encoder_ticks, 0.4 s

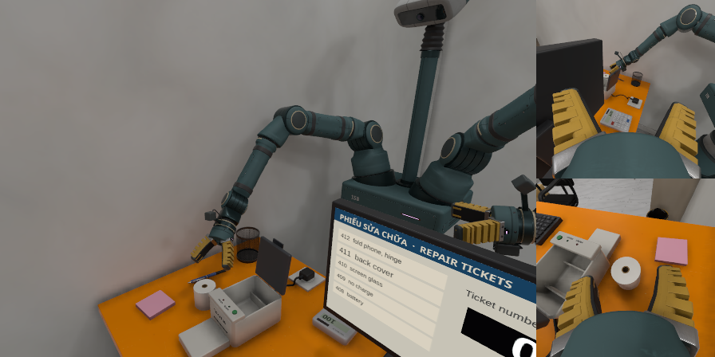R joints 7 67 -10 72 102 23 43, 785 -190 856, 71 37 -60, 46 -89 0, 70. L joints 37 29 0 105 61 80 35, 506 298 1083, 34 -93 -15, -94 -34 -3, 87. Torso joints 133. Camera 1150 456 1356, -63 -70 -32, -75 66 1
2126,2814,1933,2863,3214,2312,2539,70,2475,2383,2053,3248,2737,2962,2442,87,133

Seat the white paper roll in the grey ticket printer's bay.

2129,2830,1936,2834,3208,2318,2545,69,2475,2384,2053,3247,2737,2962,2442,87,133
